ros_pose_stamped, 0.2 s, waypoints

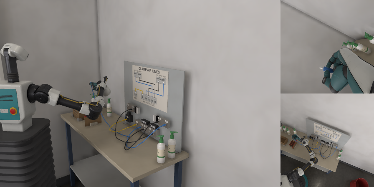R 545 -323 398, 19 97 17, 97 -16 -16, 1, tips 16 35 106, 19 56 108, 6 45 63, -10 43 56, -22 42 51. Base. Camera -1330 -900 809, 96 7 -26, 7 -100 0
pose: {position: {x: 0.5450, y: -0.3225, z: 0.3983}, orientation: {x: -0.528, y: -0.367, z: -0.550, w: 0.533}}
gripper: {position: 0.0005}
thumb: {thumb_x: 0.0165, thumb_y: 0.0347, thumb_z: 0.1062}
index: {index_x: 0.0186, index_y: 0.0556, index_z: 0.1078}
middle: {middle_x: 0.0064, middle_y: 0.0449, middle_z: 0.0625}
ring: {ring_x: -0.0100, ring_y: 0.0432, ring_z: 0.0555}
little: {little_x: -0.0218, little_y: 0.0418, little_z: 0.0508}
base: {forward: 0.0000, left: 0.0000, turn_left: 0.000}

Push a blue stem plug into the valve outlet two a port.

pose: {position: {x: 0.5247, y: -0.3030, z: 0.4491}, orientation: {x: -0.485, y: -0.409, z: -0.542, w: 0.551}}
gripper: {position: 0.0000}
thumb: {thumb_x: 0.0195, thumb_y: 0.0485, thumb_z: 0.0983}
index: {index_x: 0.0211, index_y: 0.0432, index_z: 0.1004}
middle: {middle_x: 0.0063, middle_y: 0.0447, middle_z: 0.0628}
ring: {ring_x: -0.0099, ring_y: 0.0428, ring_z: 0.0555}
little: {little_x: -0.0212, little_y: 0.0411, little_z: 0.0511}
base: {forward: 0.0001, left: -0.0002, turn_left: 0.000}
